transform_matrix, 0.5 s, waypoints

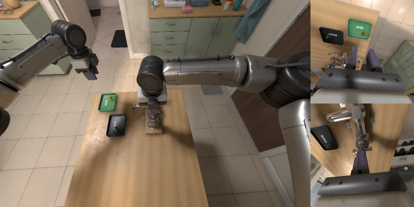R 487 -11 179, 0 -1 -100, 1 -100 1, 0. L 656 249 208, 0 0 -100, 100 1 0, 26. Base. Camera 231 -4 586, 55 -4 -83, -6 -100 0
right matrix: 1.000 0.012 0.000 0.487 0.012 -1.000 -0.005 -0.011 0.000 0.005 -1.000 0.179; gripper: 0.000
left matrix: -0.008 1.000 0.002 0.656 1.000 0.008 -0.001 0.249 -0.001 0.002 -1.000 0.208; gripper: 0.026
base: 0.000 0.000 0.000

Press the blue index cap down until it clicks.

right matrix: 1.000 0.012 0.000 0.487 0.012 -1.000 -0.007 -0.011 0.000 0.007 -1.000 0.179; gripper: 0.028
left matrix: -0.008 1.000 0.003 0.656 1.000 0.008 -0.001 0.249 -0.001 0.003 -1.000 0.208
